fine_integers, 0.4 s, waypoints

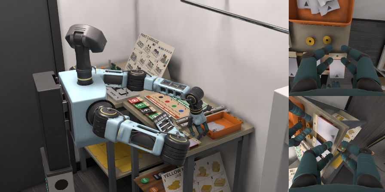R 444 -65 22, 46 34 -82, -66 -48 -57, 20, tips 19 -18 131, 19 18 131, -19 18 131, -19 -18 131. L 574 -54 37, 17 4 -98, 23 -97 0, 19, tips 19 18 131, 19 -18 131, -19 -18 131, -19 18 132. Base. Camera -222 -1435 1018, 31 84 -44, 93 -36 -2
44450,-6537,2182,-22927,11626,-3638,1987,1860,-1784,13102,1857,1823,13085,-1857,1811,13081,-1857,-1791,13118,57422,-5388,3724,-30892,-3531,-2713,1930,1857,1756,13115,1857,-1795,13088,-1857,-1765,13098,-1857,1819,13154,0,0,0

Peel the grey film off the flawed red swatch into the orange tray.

46751,-5803,1327,-22928,11629,-3634,1994,1864,-1779,13105,1857,1866,13123,-1857,1819,13076,-1857,-1815,13085,57384,-5399,2073,-30893,-3531,-2713,1905,1857,1775,13121,1857,-1760,13102,-1857,-1774,13093,-1857,1752,13150,0,12,2
